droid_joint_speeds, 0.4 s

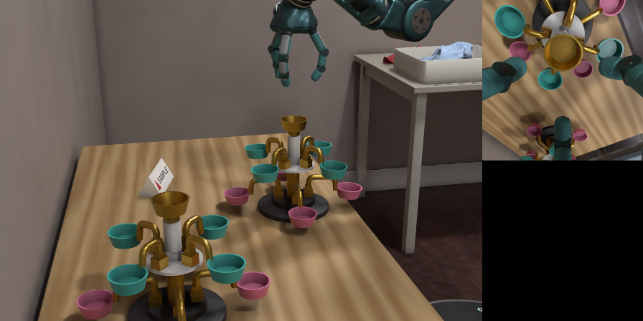R joints -23 44 81 -42 -111 -120, 573 138 312, 0 1 -100, -53 85 1, 76, tips 0 -46 153, 40 23 153, -40 23 152. Torso joints 786. Base. Camera 779 1456 598, -6 -94 -34, -100 7 -2

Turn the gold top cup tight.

done
